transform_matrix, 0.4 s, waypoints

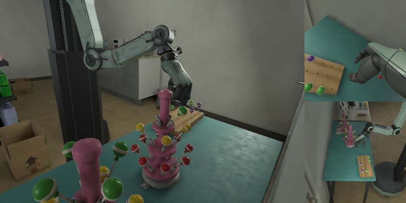R 490 257 172, -21 1 -98, 98 6 -21, 28, tips 19 24 149, 19 89 150, 8 52 89, -13 48 79. Base. Camera 993 -219 418, -77 54 -35, 57 82 3
matrix: -0.054 0.976 -0.210 0.490 0.998 0.058 0.010 0.257 0.022 -0.209 -0.978 0.172; gripper: 0.028; thumb: 0.019 0.024 0.149; index: 0.019 0.089 0.150; middle: 0.008 0.052 0.089; ring: -0.013 0.048 0.079
base: 0.000 0.000 0.000

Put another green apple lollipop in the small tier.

matrix: 0.121 0.993 -0.011 0.378 0.993 -0.121 -0.001 0.301 -0.003 -0.011 -1.000 0.118; gripper: 0.027; thumb: 0.020 0.024 0.149; index: 0.019 0.088 0.150; middle: 0.008 0.053 0.089; ring: -0.013 0.049 0.079
